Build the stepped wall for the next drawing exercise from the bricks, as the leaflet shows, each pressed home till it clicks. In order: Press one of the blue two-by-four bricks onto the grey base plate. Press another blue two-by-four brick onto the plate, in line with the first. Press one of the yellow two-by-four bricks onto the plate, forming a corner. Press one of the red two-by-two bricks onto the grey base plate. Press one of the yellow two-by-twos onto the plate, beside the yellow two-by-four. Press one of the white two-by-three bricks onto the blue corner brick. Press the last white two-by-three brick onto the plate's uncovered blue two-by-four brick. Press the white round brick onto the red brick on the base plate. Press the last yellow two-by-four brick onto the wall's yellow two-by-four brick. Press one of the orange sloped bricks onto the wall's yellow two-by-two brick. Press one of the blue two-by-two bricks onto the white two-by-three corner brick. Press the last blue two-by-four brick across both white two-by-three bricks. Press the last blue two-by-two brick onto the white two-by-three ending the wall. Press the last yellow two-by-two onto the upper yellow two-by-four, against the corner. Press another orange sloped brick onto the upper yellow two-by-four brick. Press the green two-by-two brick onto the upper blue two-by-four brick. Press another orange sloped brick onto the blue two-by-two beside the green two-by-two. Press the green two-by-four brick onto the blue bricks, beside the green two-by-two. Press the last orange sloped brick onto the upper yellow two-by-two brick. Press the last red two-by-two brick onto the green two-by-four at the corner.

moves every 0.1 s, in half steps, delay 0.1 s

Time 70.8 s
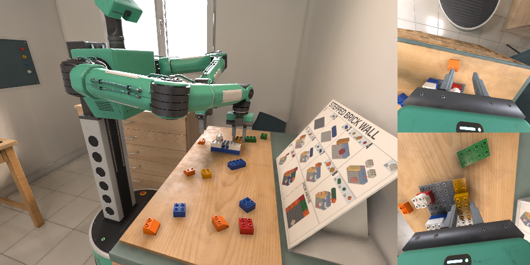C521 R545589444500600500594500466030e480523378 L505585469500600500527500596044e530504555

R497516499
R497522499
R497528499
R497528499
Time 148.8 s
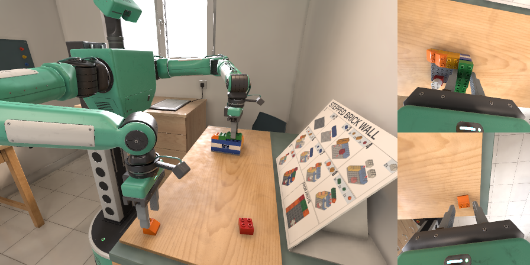C521 R470588337499600500481500402043e378517329 L537578435499600500466499406030e529510528

L499504503
L499506503
R499508503 L499510503
R499518503 L499516503
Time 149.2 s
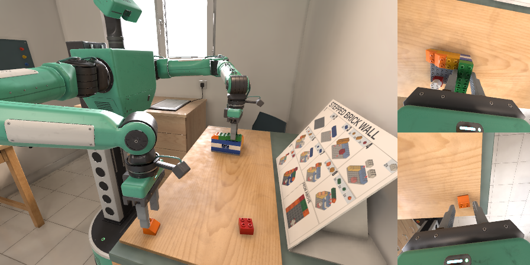C521 R469588337499600500481500402043e378517329 L537579435499600500466499406030e529510528

R499530503 L499522503
R501534502 L499528503
R501528502 L499528503
R503516501500500500460
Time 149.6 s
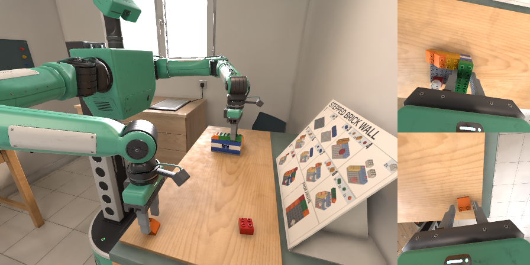C521 R469595338499600500481500402043e380518328 L537580435500600499466499406030e529511528

R500506500500500500460 L499512503
R500500500500500500462 L499502503
L497500504
hold
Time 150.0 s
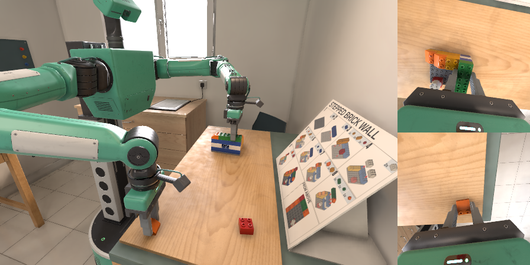C521 R470596337499600500481500402030e380519328 L537580435500600500466499406030e529511528

hold
hold
hold
L499500503500500500510
L498500501500500500507
